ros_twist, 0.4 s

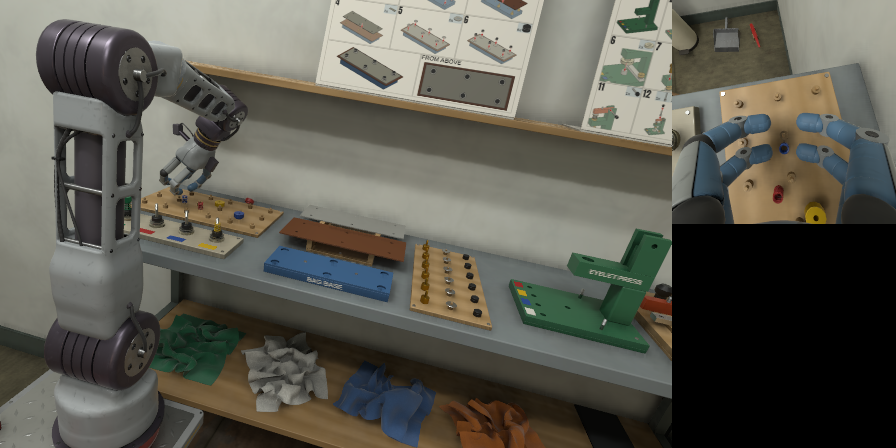R 707 131 35, 8 50 -86, 99 -16 -1, 24, tips 18 -20 131, 18 20 131, -18 21 130, -18 -21 130. Base. Camera -172 -417 379, 92 14 -36, 21 -97 15

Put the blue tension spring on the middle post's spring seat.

twist: {linear: {x: 0.002, y: -0.001, z: -0.042}, angular: {x: 0.00, y: 0.00, z: 0.00}}
gripper: {position: 0.016}
thumb: {thumb_x: 0.000, thumb_y: 0.000, thumb_z: 0.000}
index: {index_x: 0.000, index_y: -0.005, index_z: -0.002}
middle: {middle_x: 0.000, middle_y: -0.005, middle_z: -0.002}
ring: {ring_x: 0.000, ring_y: 0.005, ring_z: -0.002}
cmd_vel: {linear: {x: 0.000, y: 0.000}, angular: {z: 0.000}}
